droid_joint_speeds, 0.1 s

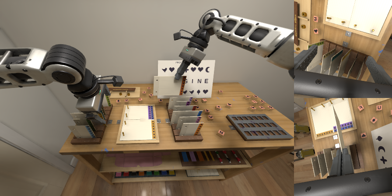R joints 101 36 -89 69 -60 93 -51, 516 -153 219, -13 41 -90, 99 0 -14, 1. L joints 105 49 -95 129 81 -85 -10, 400 153 157, 36 0 -93, -93 1 -36, 110. Torso joints 408. Base. Head -2 40. Camera 125 -3 431, 76 -3 -65, -3 -100 0

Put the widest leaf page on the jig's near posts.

[-0.13, -0.49, 0.00, -0.23, 0.33, 0.22, 0.52, 1.00, -0.04, -0.63, -0.07, 0.36, -0.79, -0.20, 1.03, 0.00, 0.000, 0.000, 0.000, 0.00, 0.00, 0.00]
